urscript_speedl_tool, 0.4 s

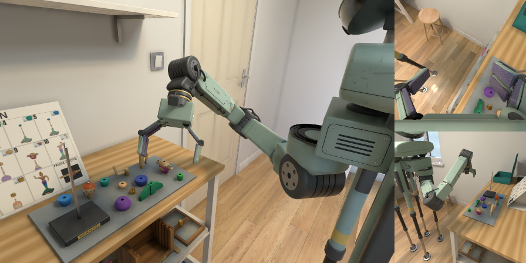R -58 277 480, -11 78 -62, -99 -6 10, 120. Base. Camera 498, 2 39 92, 100 -5 0

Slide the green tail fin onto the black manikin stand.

speedl(in_tool([-0.035, 0.020, 0.032, 0.01, -0.02, 0.18]), a=5)
rq_move(0)
set_base([0.000, 0.000, 0.000])
